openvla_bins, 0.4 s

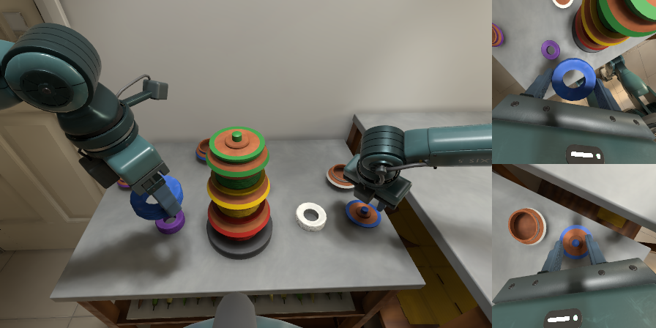R 285 80 552, 33 50 80, 64 51 -57, 42. L -140 45 378, 14 62 77, 73 45 -51, 77. Base. Camera 492, 0 -74 -67

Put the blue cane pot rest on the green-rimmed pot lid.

128 128 128 128 128 128 98 161 69 95 128 128 128 156 128 128 128
